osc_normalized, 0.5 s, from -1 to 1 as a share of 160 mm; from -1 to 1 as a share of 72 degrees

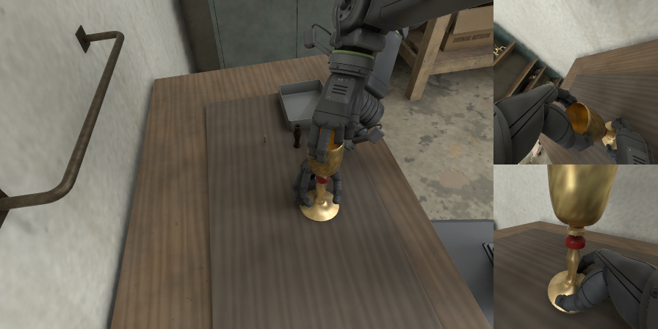R 548 45 768, -4 59 -80, 98 18 9, 49, tips 20 9 104, 20 65 105, 8 75 104, -8 36 48, -18 35 43. L 551 51 935, -1 0 -100, -42 -91 1, 51, tips 13 -5 105, 20 -68 106, 5 -69 106, -8 -36 47, -19 -35 43. Camera 625 433 1316, 11 -66 -74, -99 -5 -10

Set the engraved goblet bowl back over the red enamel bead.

[0.000, 0.000, 0.000, 0.000, 0.000, 0.000, 0.17, 0.000, 0.037, -0.005, 0.000, -0.007, 0.000, 0.000, -0.013, -0.005, 0.001, -0.001, 0.007, 0.003, -0.005, -0.002, -0.005, -0.009, -0.004, -0.002, 0.003, -0.640, 0.16, 0.013, -0.209, -0.043, -0.007, 0.101, -0.018, -0.001, 0.102, -0.026, 0.006, 0.013, 0.020, 0.007, 0.011, 0.021]
